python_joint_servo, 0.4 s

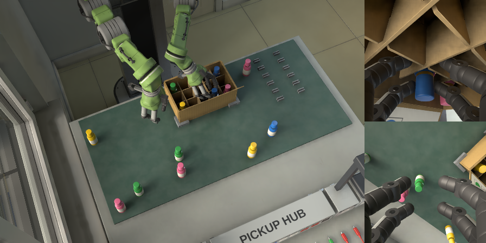R joints -7 15 66 36 109 160 -17, 583 -134 307, 0 0 -100, -69 73 0, 31, tips 19 -23 146, 18 23 147, -18 23 147, -18 -23 147. L joints -30 -15 24 91 111 109 126, 468 141 97, 41 42 -81, -70 71 0, 30, tips 18 23 146, 18 -23 146, -18 -18 147, -18 17 147. Torso joints 818. Base. Camera 1333 -285 1647, -45 15 -88, 39 92 -4
right.servo_j([-0.129, 0.270, 1.146, 0.630, 1.901, 2.796, -0.295])
right.gripper.move(0.031)
right.move_thumb(0.019, -0.023, 0.146)
right.move_index(0.018, 0.023, 0.147)
right.move_middle(-0.018, 0.023, 0.147)
right.move_ring(-0.018, -0.023, 0.147)
left.servo_j([-0.518, -0.265, 0.426, 1.589, 1.929, 1.899, 2.207])
left.gripper.move(0.030)
left.move_thumb(0.018, 0.023, 0.146)
left.move_index(0.018, -0.023, 0.146)
left.move_middle(-0.018, -0.018, 0.147)
left.move_ring(-0.018, 0.017, 0.147)
torso.move(0.818)
base.move(0.000, 0.000, 0.000)

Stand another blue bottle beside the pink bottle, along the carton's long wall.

right.move_index(0.018, 0.023, 0.146)
right.move_middle(-0.018, 0.022, 0.147)
right.move_ring(-0.018, -0.022, 0.147)
left.servo_j([-0.517, -0.266, 0.426, 1.589, 1.932, 1.899, 2.204])
left.move_index(0.018, -0.022, 0.146)
left.move_middle(-0.018, -0.025, 0.146)
left.move_ring(-0.018, 0.025, 0.146)
